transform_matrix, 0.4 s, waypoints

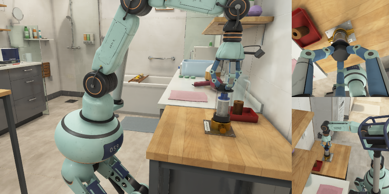R 482 85 174, 0 1 -100, -61 -79 0, 32, tips 0 -24 146, 21 12 146, -21 13 145. Base. Camera 564 -656 319, -47 84 -28, 87 49 2
matrix: 0.793 -0.609 -0.003 0.482 -0.609 -0.793 0.006 0.085 -0.006 -0.003 -1.000 0.174; gripper: 0.032; thumb: 0.000 -0.024 0.146; index: 0.021 0.012 0.146; middle: -0.021 0.013 0.145
base: 0.000 0.000 0.000

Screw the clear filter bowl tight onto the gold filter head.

matrix: 0.440 -0.898 -0.003 0.482 -0.898 -0.440 0.007 0.085 -0.008 0.000 -1.000 0.174; gripper: 0.017; thumb: 0.000 -0.002 0.135; index: -0.008 0.000 0.129; middle: 0.004 -0.004 0.129
